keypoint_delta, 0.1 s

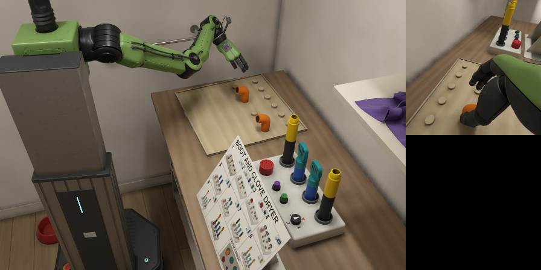R 152 994 1577, 43 88 19, 39 1 -92, 54, tips 15 12 125, 24 81 125, 6 81 125, -10 40 66. Base. Camera 1187, -1 67 75, 100 2 0

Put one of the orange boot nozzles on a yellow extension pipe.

R489527489520494493501497487t500500500i500500500m500500500r500500500 B500500500
